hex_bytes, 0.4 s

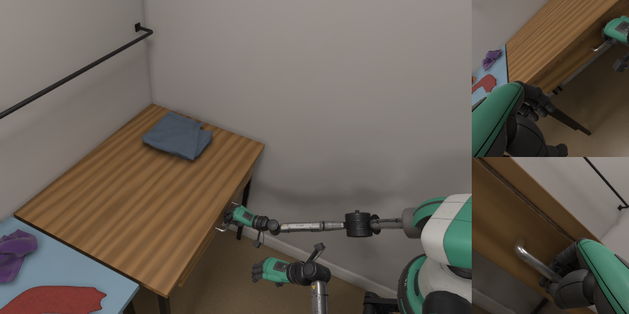R 68 1215 905, -58 75 32, -69 -66 30, 0, tips 14 49 120, 23 46 122, 4 50 123, -11 46 120, -27 52 108. L 201 1024 542, -8 100 5, 86 9 -51, 50, tips 15 -14 125, 21 -79 125, 4 -79 126, -13 -79 122, -27 -82 109. Base. Camera 1952, 6 67 74, 100 -9 0

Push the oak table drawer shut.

7FF83D823800800800FFF8008008008008008008008008008008008008008008008008008008008008007A8800800800800800800800800800800800800800800800800800800
